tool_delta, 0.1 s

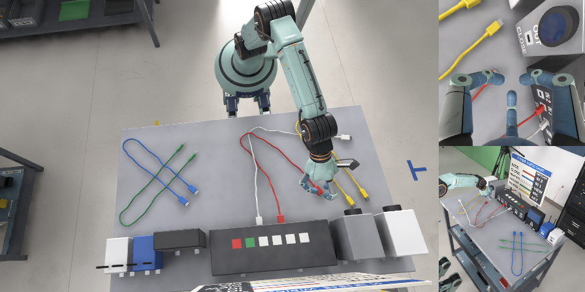R 276 880 196, 20 83 -52, -68 -27 -69, 28, tips 0 -22 132, 19 11 132, -19 11 132. Base. Camera 948, -6 92 39, 100 7 0

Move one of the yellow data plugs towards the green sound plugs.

R522460516506502491499t500500500i499500500m500500500 B500500500
